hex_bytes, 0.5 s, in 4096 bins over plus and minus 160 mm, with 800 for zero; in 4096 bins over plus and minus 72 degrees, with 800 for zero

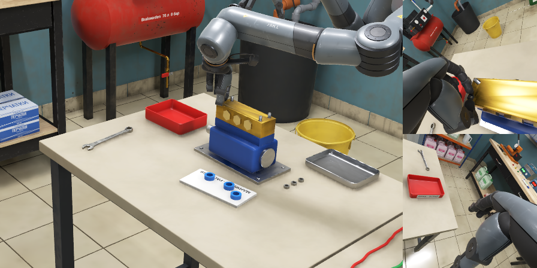R 207 525 1915, 0 100 0, -100 0 3, 96, tips 17 -13 122, 29 106 123, 6 107 125, -18 107 121. L 85 645 1559, 0 100 0, -8 0 -100, 2, tips 17 -33 107, 25 -60 110, 6 -43 75, -13 -40 66. Base. Camera 787, 2 43 90, 100 -5 0

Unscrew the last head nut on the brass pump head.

8008008008008008000008008008008008008008008008008008008008008228027F98093E5FFF7FF7C77E77FF8587D78008017E18018007D9800800800
